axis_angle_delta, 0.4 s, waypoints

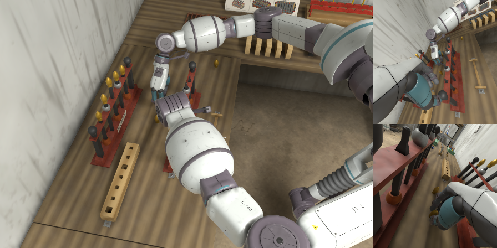R 678 -530 35, 0 -1 -100, 49 87 -1, 11, tips 21 42 153, 34 74 155, 9 74 154. L 669 -185 253, 1 0 -100, -18 98 0, 34, tips 22 -31 153, 34 -85 155, 9 -85 154. Camera 724 554 1172, -9 -63 -77, -99 15 0

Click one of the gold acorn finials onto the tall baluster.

right position: -0.4 0.9 4.0; rotation: 0.01 0.01 -1.00 2.4; gripper: 0.0; thumb: 0.2 1.4 -0.4; index: -0.1 -0.8 -0.3; middle: 0.0 -0.6 -0.2
left position: 0.0 0.0 0.0; gripper: 3.4; thumb: 0.0 0.0 0.0; index: -0.1 0.0 -0.1; middle: 0.0 0.0 0.0
